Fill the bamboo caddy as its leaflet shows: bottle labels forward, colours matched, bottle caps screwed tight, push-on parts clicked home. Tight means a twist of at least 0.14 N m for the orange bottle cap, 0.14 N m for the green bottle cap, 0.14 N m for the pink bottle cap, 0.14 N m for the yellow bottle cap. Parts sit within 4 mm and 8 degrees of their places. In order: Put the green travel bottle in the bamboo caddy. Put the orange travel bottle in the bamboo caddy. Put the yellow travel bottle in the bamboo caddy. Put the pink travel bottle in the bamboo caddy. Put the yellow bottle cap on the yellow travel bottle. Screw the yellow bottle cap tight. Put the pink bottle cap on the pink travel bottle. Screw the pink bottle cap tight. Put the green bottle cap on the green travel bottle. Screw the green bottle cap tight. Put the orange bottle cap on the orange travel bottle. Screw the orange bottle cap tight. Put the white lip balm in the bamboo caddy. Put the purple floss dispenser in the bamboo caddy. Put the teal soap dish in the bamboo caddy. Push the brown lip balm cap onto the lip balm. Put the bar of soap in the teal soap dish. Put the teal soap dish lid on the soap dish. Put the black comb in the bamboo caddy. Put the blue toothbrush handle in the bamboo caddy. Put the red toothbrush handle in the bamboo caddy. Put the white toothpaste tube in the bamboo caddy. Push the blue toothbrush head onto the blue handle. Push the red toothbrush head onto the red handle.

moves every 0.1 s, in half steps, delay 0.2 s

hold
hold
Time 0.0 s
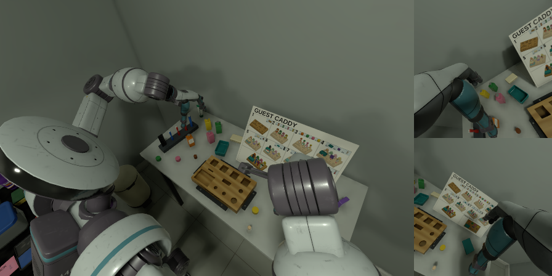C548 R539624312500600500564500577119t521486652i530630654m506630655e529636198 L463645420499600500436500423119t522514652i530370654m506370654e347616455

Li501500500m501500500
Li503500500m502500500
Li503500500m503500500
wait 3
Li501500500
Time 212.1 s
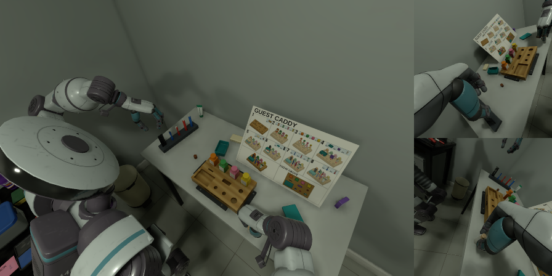C548 R513695308500600500443500582004t522539654i524574655m509554593e512640179 L414645409500600500403500475038t522471653i533413655m509413655e282622433

R499488504t501513496m500500496
R500474514t501514497i502487496m500500496
R497452541m500500496
R493434568t502513496m500500496
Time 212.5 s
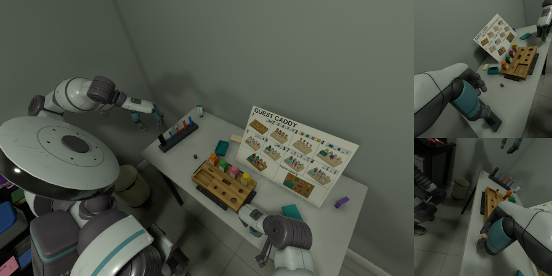C548 R513692309500600500443500582003t521541653i524573655m509554587e513640180 L414645409500600500403500475038t522471653i533413655m509413655e282622433

R492438595
R491458612t503513496i502486495m500500496
R490488620
R489508618m500500496
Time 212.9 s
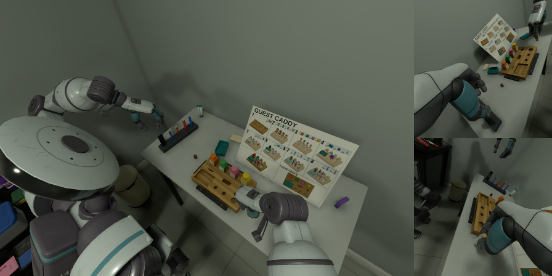C548 R512681326500600499443501582002t521541653i524574655m509554583e528636196 L413645409500600500403500475038t522471653i533413655m509413655e282621433

R490518594e556482593
R494516563i502487496m500501498e533486563
R496508531e514490529
hold
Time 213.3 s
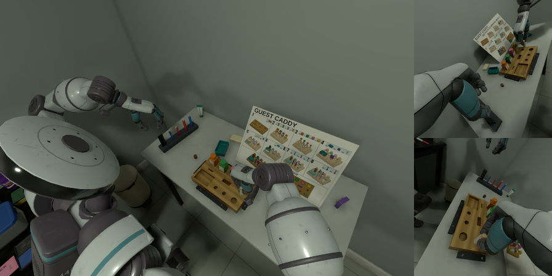C548 R510682345500600499443501582002t521541653i524573655m509554579e538633213 L414645409500600500403500475038t522471653i533413655m509413655e282621433

hold
hold
hold
hold
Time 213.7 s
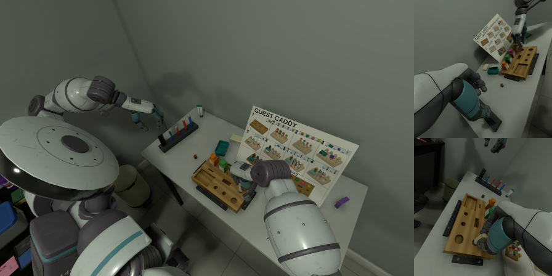C548 R510683347500600500443500582003t521541653i524574655m509555579e540632216 L414645409500600500403500475038t522471653i533413655m509413655e282621433

R503506499501500503500
R503512499502500504500
R503514499502500504500
R501514498
R500514500
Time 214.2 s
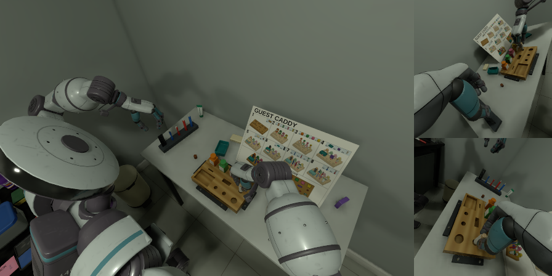C548 R510685347499600501443499582003t521541653i524574655m509555579e540633215 L414645409500600500403500475038t522471653i533413655m509413655e282622433

R500514500
R500510500
hold
hold
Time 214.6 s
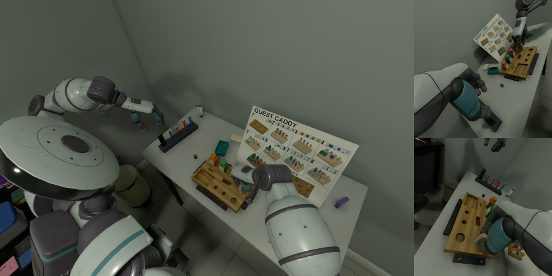C548 R510687347498600501443498582003t521541653i524574655m509555579e540633215 L413645409500600500403500475038t522471653i533413655m509413655e282621433

hold
R500510500t502507498i501493498
R500522500t499500500i500499500
R500528500t500499500i500501500
R500522500
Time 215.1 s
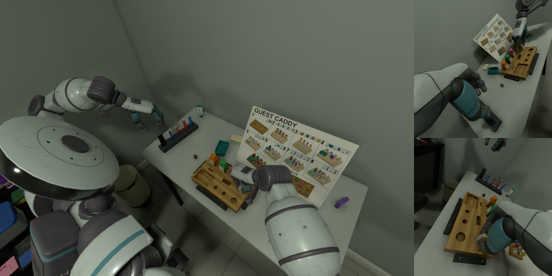C548 R510689347498600501443498582004t521541653i524574655m509555579e540634215 L413645409500600500403500475038t522471653i533413655m509413655e282621433

R500512500t501500500i500501500
Rt501499500i500501500
Rt500495500i499505500m500500501
R500496500t500490500i498510499m500500502
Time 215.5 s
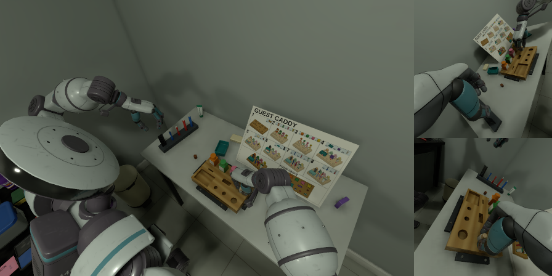C548 R510693347498600501443498582006t521539653i524576655m509555579e540634215 L414645409500600500403500475038t522471653i533413655m509413655e282621433

R500484500t500489500i498511500m500499509
R502470497500502500500t500489500i498511500m500499506
R508452481500510500500t500490500i499510500m500500508
R518442462500522500500t500489500i499511500m500500503
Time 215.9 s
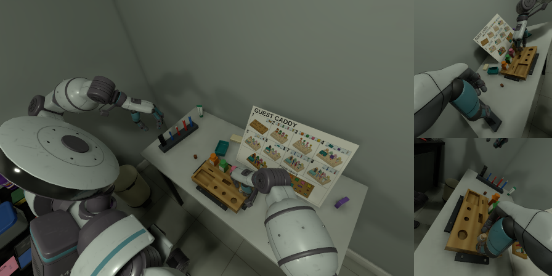C548 R510691347498600501443498582021t521529653i522586655m509554584e540634215 L414645409500600500403500475038t522471653i533413655m509413655e282621433

R546448442499542502500i500509500m500500506
R575464434497560501500
R607482444497570501500
R627494460498572499500
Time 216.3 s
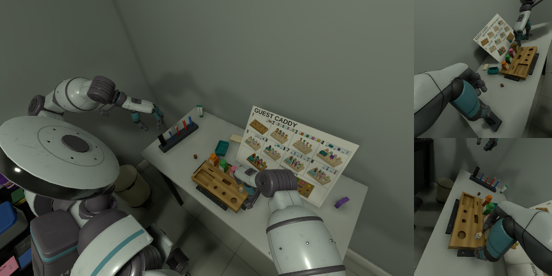C548 R514681340498600501456498590038t521518653i521598655m509554590e534634205 L413645409500600499403500475038t522471653i533413655m509413655e282622433

R640500470498574499500
R642502474497574498500e485508483
R644500475498576496500e496506495
R644500475498576496500e504502505
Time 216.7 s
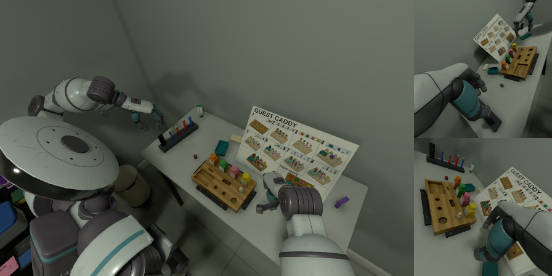C548 R542679330497600501512499599040t521516653i522600655m509554593e525637192 L414645409500600500403500475038t522471653i533413655m509413655e282622433

R645498476498576496500
R644504478498574496500
R641508486499570494500
R638514498499564494500
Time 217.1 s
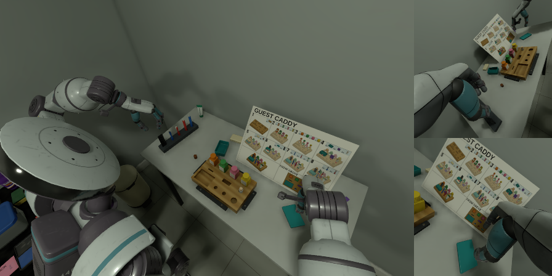C548 R571678325497600501561501579040t521516653i522600655m509554593e527637195 L413645409500600500403500475038t522471653i533413655m509413655e282622433

R630524517498554496500e547486570
R619534531498544496500
R592532532496532495500e541486568 Le498494496
R559526523496520495500
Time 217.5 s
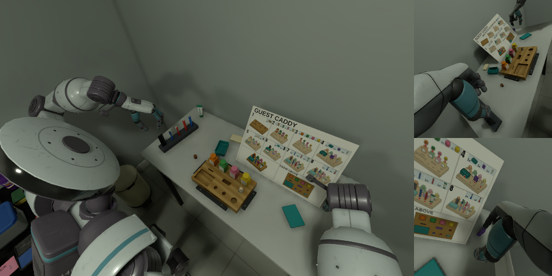C548 R596681325498600501586501550040t521516653i522600655m509554593e533635203 L414645409500600500403500475038t522471653i533413655m509413655e282622433

R532508514499510494500
hold
hold
hold
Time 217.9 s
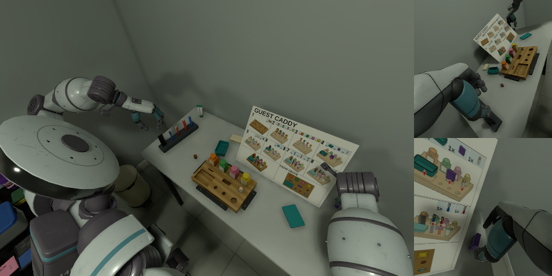C548 R610685329499600500594501535040t521516653i522600655m509554593e539634214 L414645409500600500403500475038t522471653i533413655m509413655e281621433

hold
hold
R499514502t501505500i500497500
R498528503502498501500t501507500i500495500
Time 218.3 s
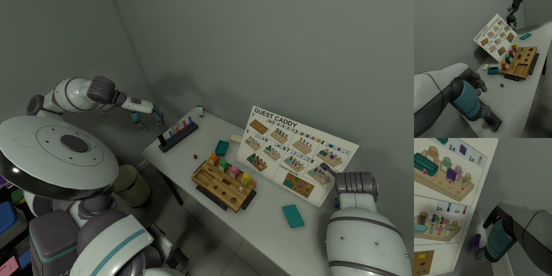C548 R610686329500600500594500535040t521516653i522600655m509554593e539634213 L414645409500600500403500475038t522471653i533413655m509413655e281621433

R499538502t500506500
R500538500t500504500i500495500
R498526499t500503500i500495500
Rt500503500i500494500
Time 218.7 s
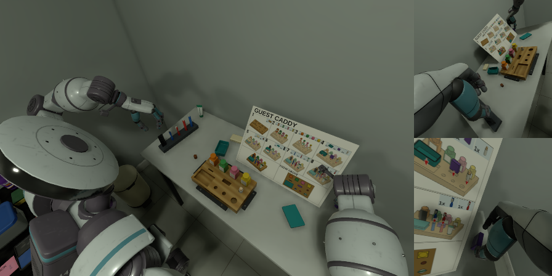C548 R610691330500600501593500536032t522523653i522596655m509554593e539635213 L414645409500600500403500475038t522471653i533413655m509413655e281621433

Rt500503500i501494500
Rt500503500i501494500
Rt500504500i501494500
Rt500499500i500498500
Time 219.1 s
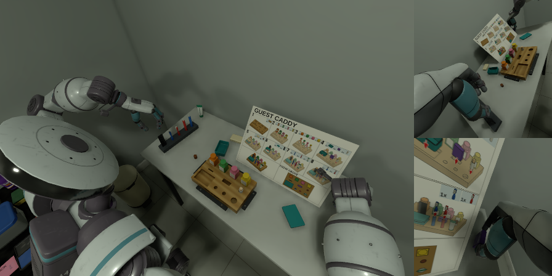C548 R610693330500600501593500536025t521526653i522588655m509554593e539635213 L413645409500600500403500475038t522471653i533413655m509413655e281621433

Rt500504499i500495499m500500499
Rt501510498i501490497m500500496
Rt501515497i502486496
R500498500i502488497m500500496
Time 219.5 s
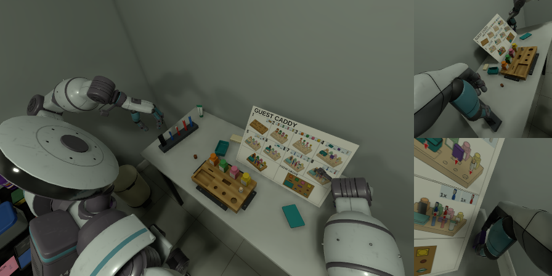C548 R610693330500600501593500536022t522527653i523585655m509554591e539635213 L414645409500600500403500475038t522471653i533413655m509413655e281621433

R494488498500498500500i502487497m500500496
R483472496500496500500m500500496
R462446489500488500500m500500496
R436426484500480500500
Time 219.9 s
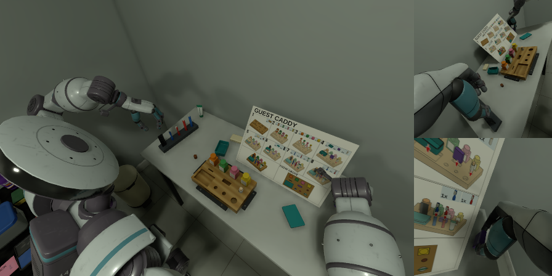C548 R609692330500600501593500537021t522527653i523584654m509554586e539635213 L414645409500600500403500475038t522471653i533413655m509413655e281621433

R418414479500472500500m500500496
R405418480500468500500
R395436492499460502500m500500497
R385460507499450502500m500501498
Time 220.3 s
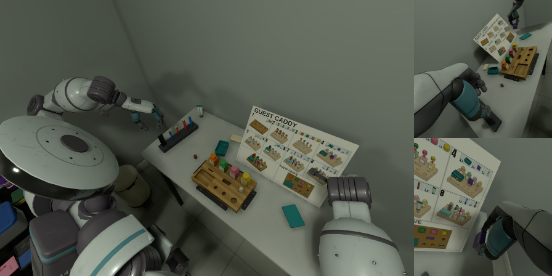C548 R595677326501600501586499550022t521527653i523584654m509554582e534634205 L413645409500600500403500475038t522471653i533413655m509413655e281621433

R379480520501442503500
R373492529501436503500
R370500534499434504500e494506494
R370500536499434504500e502504504
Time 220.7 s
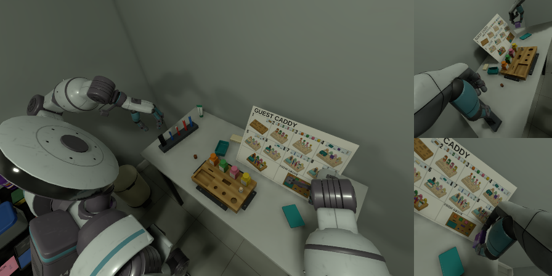C548 R569670328501600501559498581022t521527653i523584654m509555579e528635196 L414645409500600500403500475038t522471653i533413655m509413655e281621433

R370500536501434503500e508500510
R369498535501434503500
R369502535499434504500
R369502535499434504500
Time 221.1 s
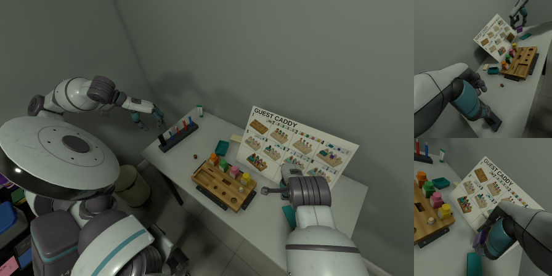C548 R542670335502600501516499599022t521527653i523584654m509555579e529635198 L414645409500600500403500475038t522471653i533413655m509413655e281621433

R370500536501434503500e531484547 Le501500498
R370502536501434503500e536480558
R377506541501436503500e542476574 Le499498497
R387522547498438503500
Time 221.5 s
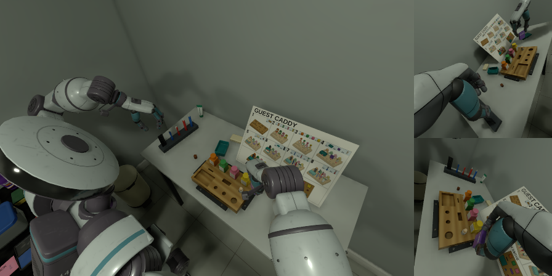C548 R516669342502600501471500596022t521527653i523584654m509555579e535632206 L414645409500600500403500475038t522471653i533413655m509413655e282621433

R413540562498442503500
R436558571499448504500
R462558561501462503500
R477540542502476501500
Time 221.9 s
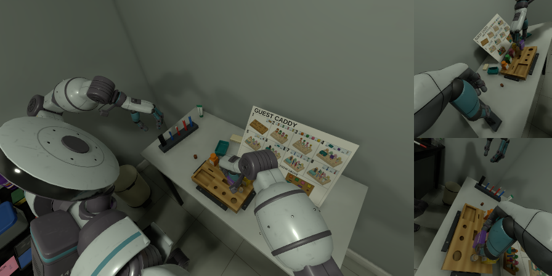C548 R497677353501600500435501576022t521527653i523584654m509555579e545629227 L413645409500600500403500475038t522471653i533413655m509413655e281621433

R489518519
hold
R500502500
hold
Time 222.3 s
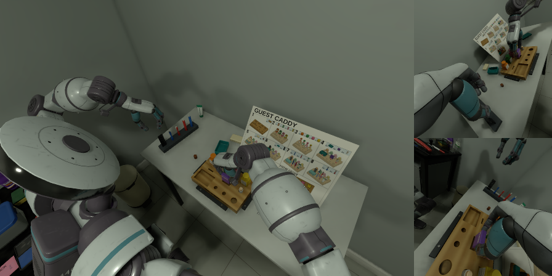C548 R494682359500600500427500569022t521527653i523584654m509555579e548630236 L414645409500600500403500475038t522471653i533413655m509413655e281621433

hold
hold
R500504500498500499500
R500508500497502498500
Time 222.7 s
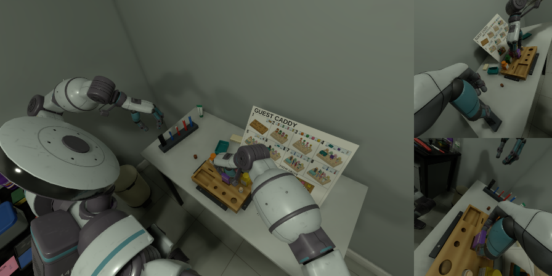C548 R494682359500600500428500569022t521527653i523584654m509555579e548630236 L414645409500600500403500475038t522471653i533413655m509413655e281621433

R499512502
R499512502
R500514500
R500514500
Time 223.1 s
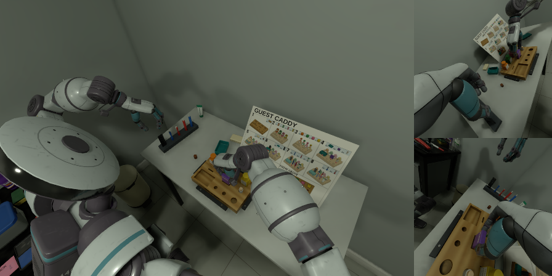C548 R494684359501600499428501570022t521527653i523584654m509555579e548631237 L414645409500600500403500475038t522471653i533413655m509413655e281621433

hold
hold
R500500500
hold
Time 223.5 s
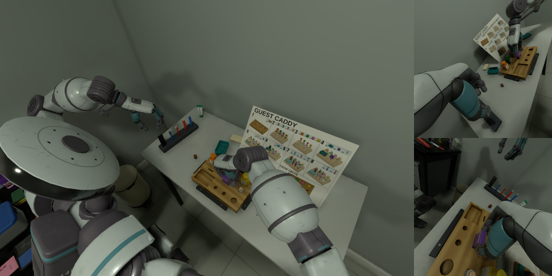C548 R494686359501600499428501570022t521527653i523584654m509555579e548631237 L414645409500600500403500475038t522471653i533413655m509413655e281621433

hold
Lt500505501i500494501m499505497
Lt499517503i496480503m498521484
Lt500528501i494471501m499532460
Lt500535498i493468497m500523454
Lt501526496i493478495m501509464
Li494488497m501502478
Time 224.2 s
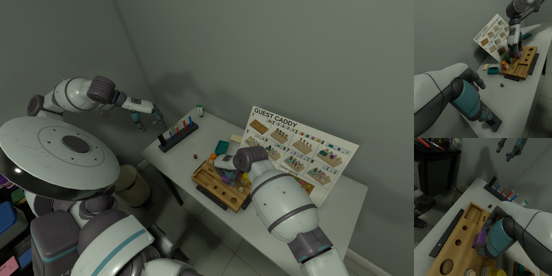C548 R494686359501600499428501570022t521527653i523584654m509555579e548631237 L414645409500600500403500475053t521488656i530393658m507436634e281621433

Rt502514498i501488498m500500499
hold
hold
hold
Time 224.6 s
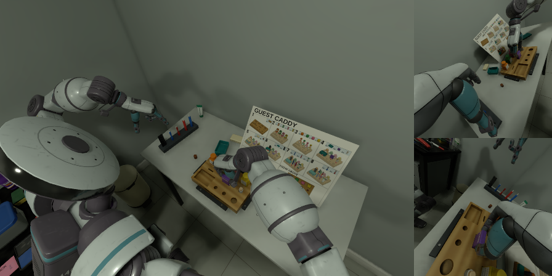C548 R494686359501600499428501570022t522528653i522585655m509555579e548631237 L414645409500600500403500475084t522513652i522370653m508446594e281621433

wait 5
R500512500t500509498i501491498e500496500 L516510501500504500500t500492501i500510502
R498524499t500502500i500498500 L537522503500508500500t500489501i500513502
R500528500t500499500i500501500 L569540505500514500500t500487501i500514501
R502524501 L594556507500520500500t499489500i499511500
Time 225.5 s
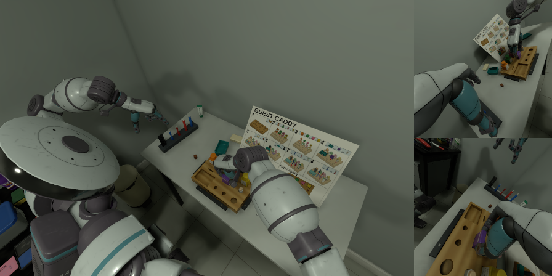C548 R494688359501600499428501570022t522528653i522586655m509555578e548631237 L415646409500600500403500476077t522509653i522377654m508446593e284620435

R502514501t500499500i500501500 L613568508500524500500i499506500
Ri500501500 L620572508501526498500t500493500i500505500
Rt500497500i499504500 L620572508501526498500t500493501i500506501m500500499
R500496500t500493500i499507500m500499505 L620570508501526498500t500497500i500502500
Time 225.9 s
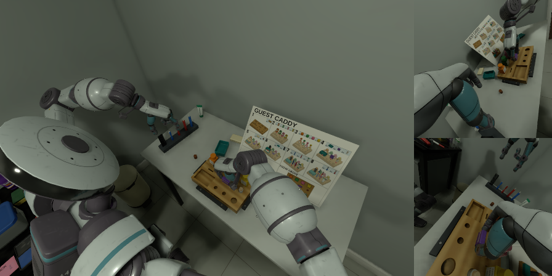C548 R494692359501600499428502570025t522526653i522587655m509555578e548632237 L432656410499600499401499488058t521497653i521389654m508446593e298619443

R501486498t500494500m500500507 L620572508499526497500t500499500e617522537
R505472496500502500500t500498500m500501509 L621572509499526497500e617520530
R516452484500508500500t500501500m499500508 L621572509499524497500m500500501
R529436467500516500500m499499506 L620570508502524497500
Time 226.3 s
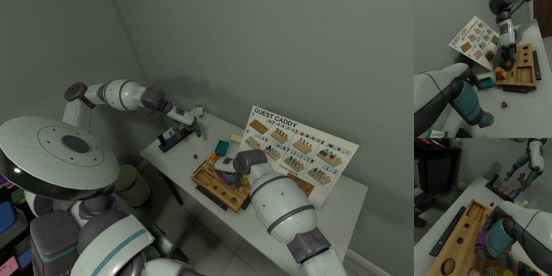C548 R494690359501600499428502570034t522520653i521594655m509555584e548632236 L459672412498600499400498509052t521491653i521393654m508446592e329623454

R551434441500528500500m500499504 L615570507502524497500
R571434422500536500500 L607562506501524498500e608534504
R580438412502542501500 L583548505501518498500
R582438408502544501500m500500501 L555530503501512498500
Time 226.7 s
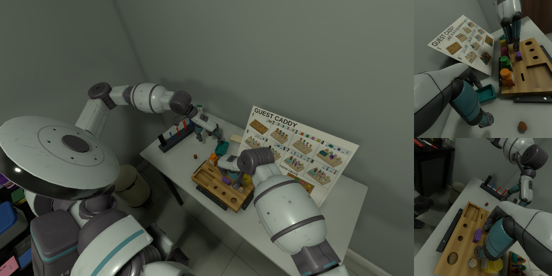C548 R502678351501600499439502579032t522521653i521595655m509554592e542631220 L483687414498600500404499527052t521492653i521392654m508446593e354631456

R581440407500544500500 L525514502
R582438408498544499500
R582440408498544499500 L499500502
R584440409500544500500e444528432 Le497502501
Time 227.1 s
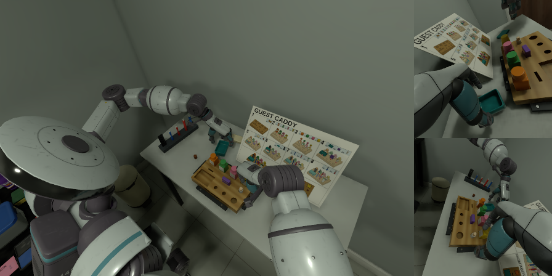C548 R519665332501600500466500594032t522521653i521595655m509554593e528634196 L493692414498600500406498534052t521492653i521392654m508446593e361633456

R582442413499544502500e452530446
R576446418497540501500e462524460
R558460438498530499500
R538474461498520499500
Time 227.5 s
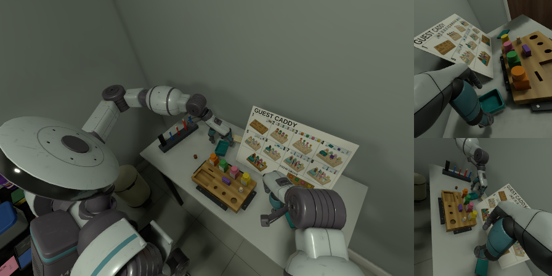C548 R535653314499600501497499600032t522521653i521595655m509554593e517640184 L493692414499600500406499534052t521492653i521392654m508446593e361633456

R518488483
hold
R502500501498500499500
hold
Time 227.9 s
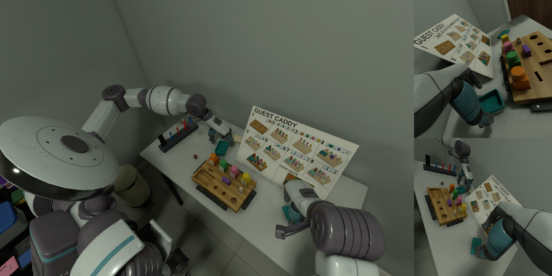C548 R542648306499600500509500600032t522521653i521595655m509554593e515641182 L493692414499600500406499534052t521492653i521392654m508446593e361633456

L500502500t500498500i500502500
L499510497501502498500t500495500i500506500
L499522497t500495500
L499528497498502499500t500495500i500506500
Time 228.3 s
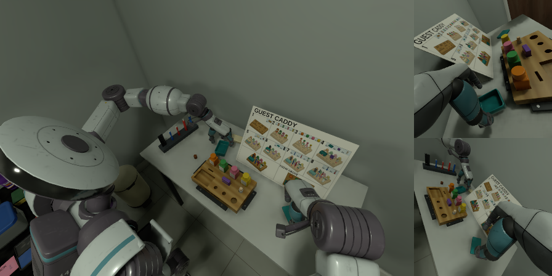C548 R542648306500600500509500600032t522521653i521595655m509554593e515641182 L493693414499600500406499534050t522491653i521393654m508446593e361634456

L501528498498502499500t500496500i500505500
L501518498t500496500i500505500
Lt500496500i500505500
Lt500496500i501505500
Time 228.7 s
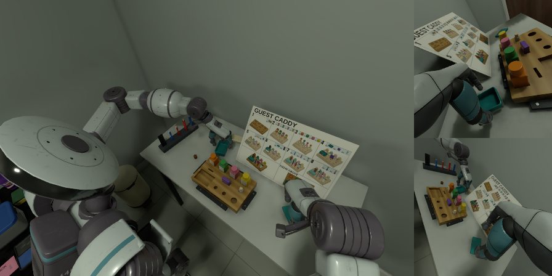C548 R542648306500600500509500600032t522521653i521595655m509554593e515641182 L493698414500600500406500535041t522485653i521401654m508446593e361637456

Lt500496500i501505500
Lt500496500i501505500
Lt500494499i500506499m500500498
Lt501486498i501513498m500501496
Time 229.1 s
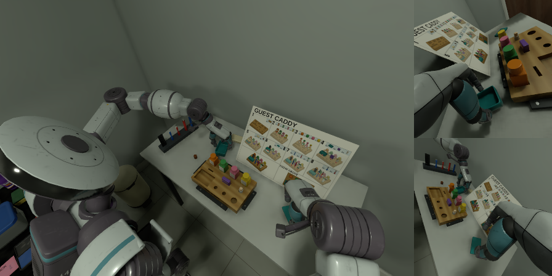C548 R542648306500600500509500600032t522521653i521595655m509554593e515641182 L493698414500600500406500535035t522482653i522405655m508446593e361637456

Lt502479497i503520496
Lm500500496
L498498499t502478497i503521496m500500496
L498484499500502500500m500500496e500486500
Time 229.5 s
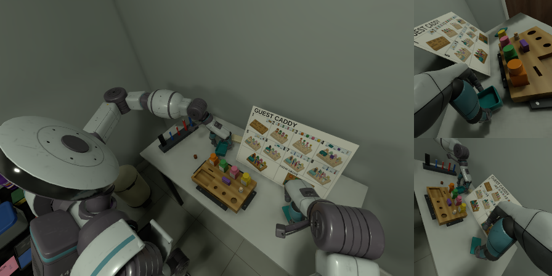C548 R542648306500600500509500600032t522521653i521595655m509554593e515641182 L493698414500600500406500535032t522480653i522407654m509447589e361637456

L498462496500506500500m500500496e500476500
L493426488500514500500e500468500
L489398481500522500500m500500496e504460498
L484384473502532501500
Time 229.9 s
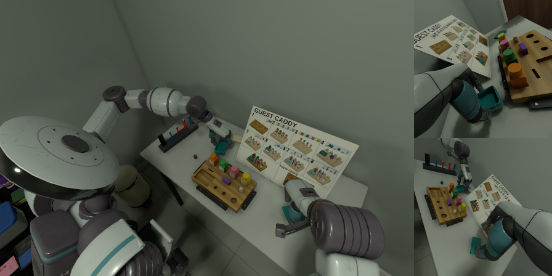C548 R542648306500600500509500600032t522521653i521595655m509554593e515641182 L492691413500600500408500540032t522479653i522407654m509446584e360633456

L481390463502542501500m500499497
L472426445499560502500
L464458431499580502500e544510495
L458486419499594502500m500498498e562524493
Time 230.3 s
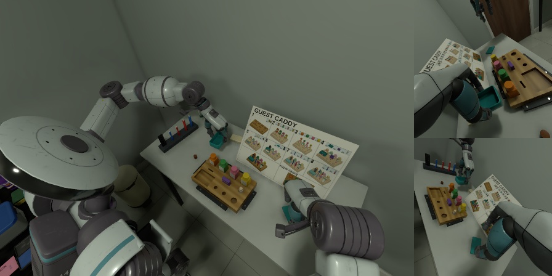C548 R542648306500600500509500600032t522521653i521595655m509554593e515640182 L488670405501600501424500565032t522479653i522407654m509446580e363628456

L456496411501602503500e573526491
R500500500 L455504408499604504500e587526485
L455502408499604504500e599518477
L457514414499600504500e596520475
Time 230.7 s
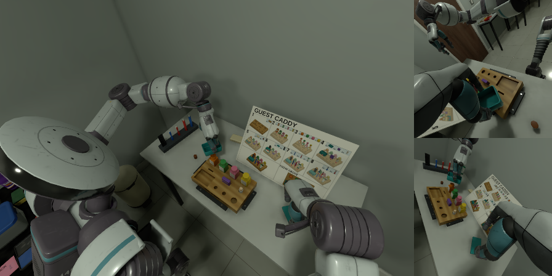C548 R542648307500600500509500600032t522521653i521595655m509554593e515641182 L479668388501600501482499598033t522479653i522407654m509444578e376632454

L459530420501592503500e594524471
L468562433501574503500e578538473
L475584447501558503500e559548477
L483584467499538504500e537546484
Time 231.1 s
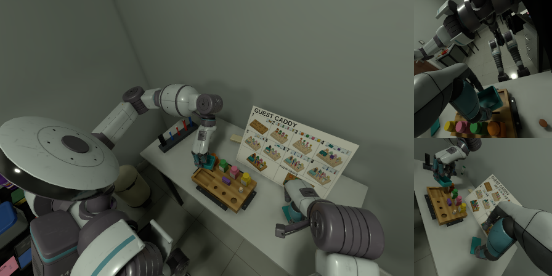C548 R542648306500600500509500600032t522521653i521595655m509554593e515641182 L471674372501600500544499590033t522479653i522407654m509444578e393638449

L489560481501524503500
L494530491
L498510496500504500500
hold
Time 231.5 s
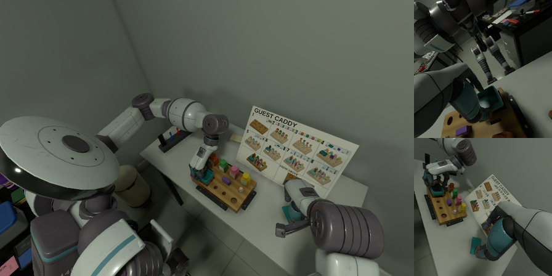C548 R542648307500600500509500600032t522521653i521595655m509554593e515641182 L468686367500600500561500579033t522479653i522407654m509444578e398644447

hold
L500498500502500494500
L497498501504502486500
L493498500505504477500
